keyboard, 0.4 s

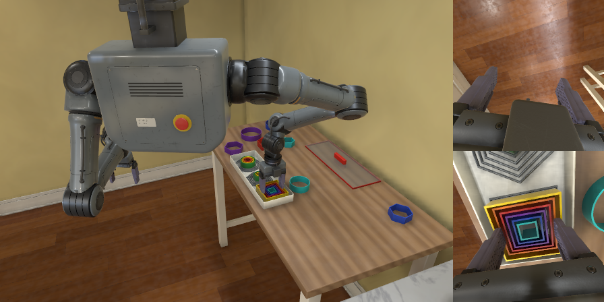R 147 844 1128, 0 100 0, 94 0 34, 75. L -454 781 1136, 0 100 0, 99 0 -13, 94. Base. Camera 1753, -2 51 86, 100 5 0

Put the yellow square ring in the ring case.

R> f2 e1 x7
